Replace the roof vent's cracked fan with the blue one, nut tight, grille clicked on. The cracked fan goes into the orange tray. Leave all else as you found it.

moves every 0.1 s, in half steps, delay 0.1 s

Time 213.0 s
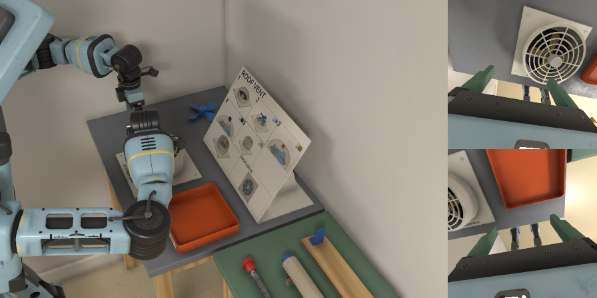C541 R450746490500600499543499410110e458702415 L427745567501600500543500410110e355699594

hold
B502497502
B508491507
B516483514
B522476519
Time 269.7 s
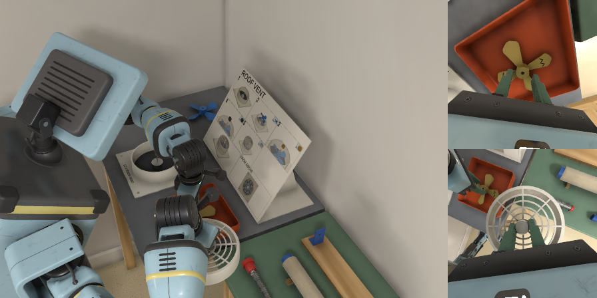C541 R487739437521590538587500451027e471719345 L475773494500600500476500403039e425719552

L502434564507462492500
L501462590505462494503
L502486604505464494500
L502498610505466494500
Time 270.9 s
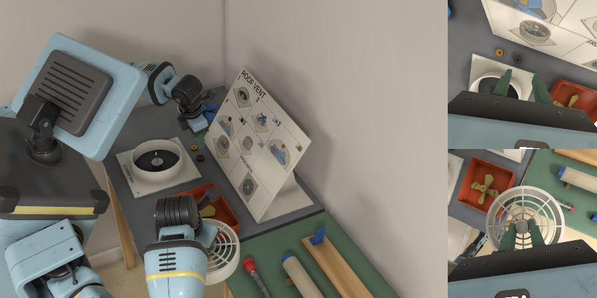C541 R487739437521590538587500451027e471719345 L477757556510598515553507416045e401711579

L500502608505468494500
L500500608505468494500
L500500608505468494500
L500500608505468494500
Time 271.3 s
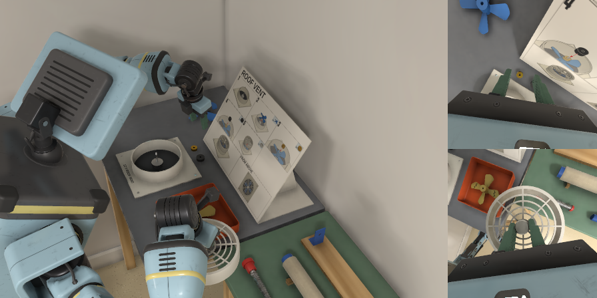C541 R487739437521590538587500451027e471719345 L477757580510597521573507432045e396712583

L502500610507468492500
L502502610507468492503
L502502607505470494500
L501514600505466494500
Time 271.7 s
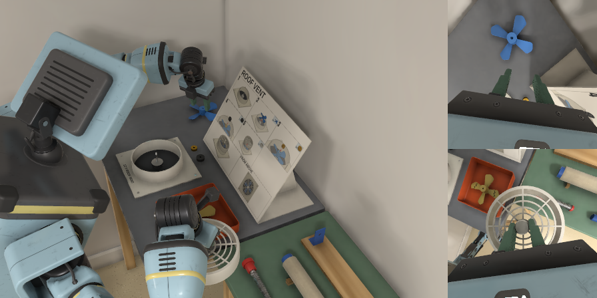C541 R487739437521590538587500451027e471719345 L477757604509596526588505452048e396713584

L500538586507462492500
L500554563507466492500
L502556532505476494500
L500542510505486496500
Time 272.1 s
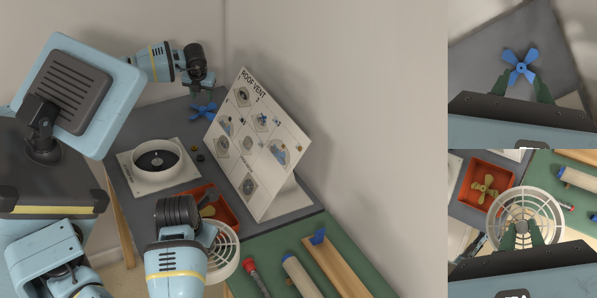C541 R487739437521590538587500451027e471719345 L477764623506595532597501477048e401717581

L500518500502494499500
L502502499
hold
hold
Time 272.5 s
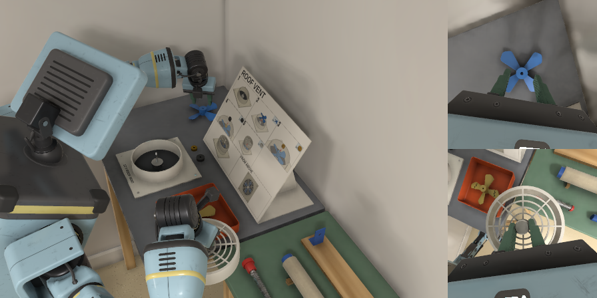C541 R487739437521590538587500451027e471719345 L477770625506594533599500484048e401720580

hold
L500518503
L502536506
L501542504
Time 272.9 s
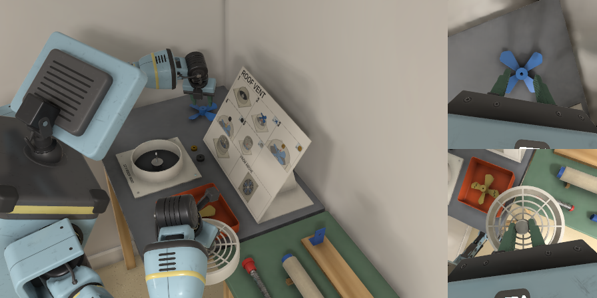C541 R487739437521590538587500451027e471719345 L477772625506594533599500484048e402721580

L500536503
L498520501
L500506500
hold
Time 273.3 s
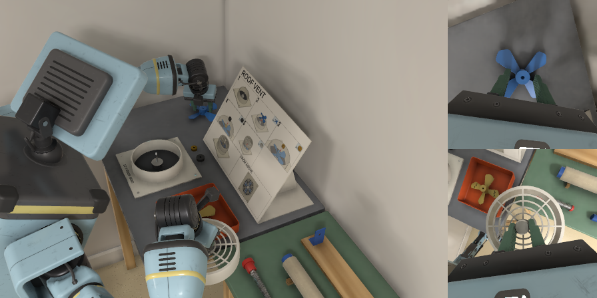C541 R486739437521590538587500451027e471719345 L477778625506594534599500484048e402724580

L500502500500500500467
hold
hold
hold
hold
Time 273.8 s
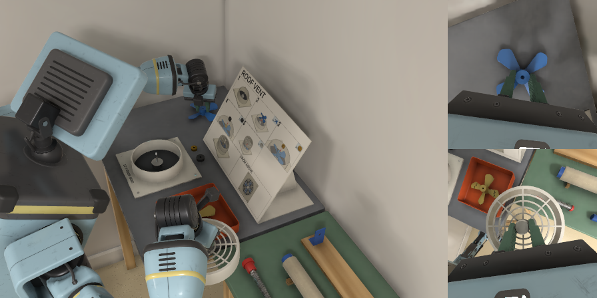C541 R487739437521590538587500451027e471719345 L477778625506594534599500484027e402724580

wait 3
L500488500
L500470500
L501442502
L498422497
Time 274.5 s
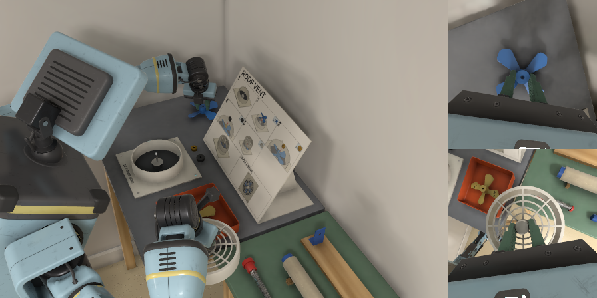C541 R487739437521590538587500451027e471719345 L477775626506594534599500483026e402723580

L491414479
L482426461
L472452441
L461476424498502501500
